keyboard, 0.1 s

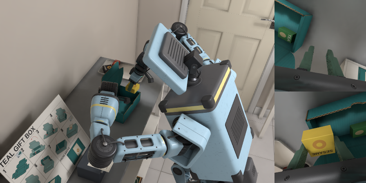R 28 1008 1275, -27 95 15, -48 1 -88, 59. L -88 994 1019, -3 97 24, -23 23 -95, 30. Base. Camera 1975, 3 63 77, 100 -5 0

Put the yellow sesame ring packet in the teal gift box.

R> a6 f1 s15 q1 x3
